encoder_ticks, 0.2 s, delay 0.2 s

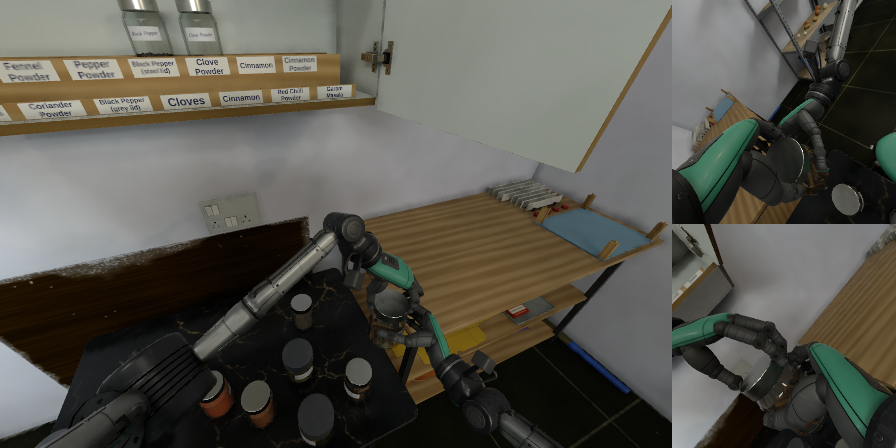R joints -9 43 -32 103 54 17 65, 434 -121 1028, 43 90 -7, 90 -43 2, 74, tips 15 2 125, 21 91 125, 4 91 125, -12 90 122, -28 89 109. L joints 44 3 -47 79 60 -81 -42, 434 -118 1068, 0 0 -100, 4 100 0, 65, tips 15 -7 125, 21 -88 125, 4 -88 126, -12 -81 121, -27 -84 110. Torso joints 454. Base. Head 0 35. Camera 87 -1 1530, 81 0 -58, 0 -100 0
1941,2542,1684,3223,2661,2241,2788,74,15,2,125,21,91,125,4,91,125,-12,90,122,-28,89,109,2552,2080,1514,2952,2725,1128,1569,65,15,-7,125,21,-88,125,4,-88,126,-12,-81,121,-27,-84,110,454,0,0,2048,2047,2452

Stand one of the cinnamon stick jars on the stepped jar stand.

1942,2544,1684,3224,2662,2240,2791,59,17,48,117,20,64,123,4,78,123,-12,82,122,-28,89,109,2552,2080,1514,2955,2726,1126,1570,51,17,-52,114,20,-59,121,5,-69,122,-13,-78,121,-27,-84,110,454,-1,10,2211,2048,2452
